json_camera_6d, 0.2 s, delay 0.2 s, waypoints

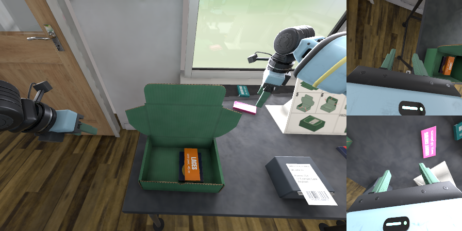R 344 -70 548, 0 70 72, 46 -63 62, 76. L -273 49 431, 17 31 93, 99 -6 -16, 45. Base. Head 0 46. Camera 508, 0 -69 -72
{"right": {"position": [0.344, -0.070, 0.548], "rotation": [-0.887, -0.330, 0.323, 0.462, -0.635, 0.619], "gripper": 0.076}, "left": {"position": [-0.273, 0.049, 0.431], "rotation": [-0.008, -0.947, 0.320, 0.985, -0.062, -0.160], "gripper": 0.045}, "base": [0.000, 0.000, 0.000], "head": [0.001, 0.802]}

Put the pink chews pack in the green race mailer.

{"right": {"position": [0.345, -0.070, 0.547], "rotation": [-0.885, -0.334, 0.325, 0.466, -0.634, 0.616], "gripper": 0.076}, "left": {"position": [-0.273, 0.049, 0.431], "rotation": [-0.007, -0.947, 0.320, 0.985, -0.062, -0.160], "gripper": 0.045}, "base": [0.018, 0.000, 0.006], "head": [0.002, 0.801]}
